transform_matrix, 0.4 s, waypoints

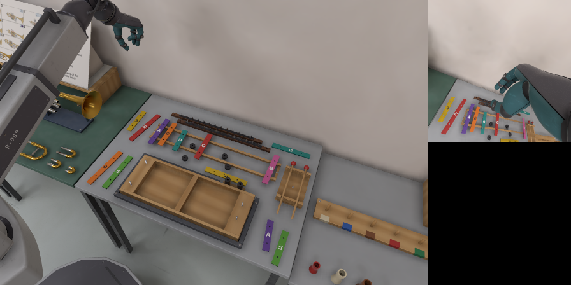R 718 263 423, 0 0 -100, 100 8 0, 24, tips 15 28 122, 23 67 123, 6 68 123, -9 31 79, -18 32 71. Base. Camera 229 -579 1000, 48 44 -76, 68 -73 1
matrix: -0.080 0.997 -0.001 0.718 0.997 0.080 -0.002 0.263 -0.002 -0.001 -1.000 0.423; gripper: 0.024; thumb: 0.015 0.028 0.122; index: 0.023 0.067 0.123; middle: 0.006 0.068 0.123; ring: -0.009 0.031 0.079; little: -0.018 0.032 0.071
base: 0.000 0.000 0.000

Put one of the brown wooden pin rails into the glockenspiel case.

matrix: -0.153 0.988 0.000 0.778 0.988 0.153 -0.001 0.179 -0.001 0.000 -1.000 0.306; index: 0.024 0.067 0.123; middle: 0.006 0.067 0.123; ring: -0.008 0.031 0.078; little: -0.018 0.033 0.072
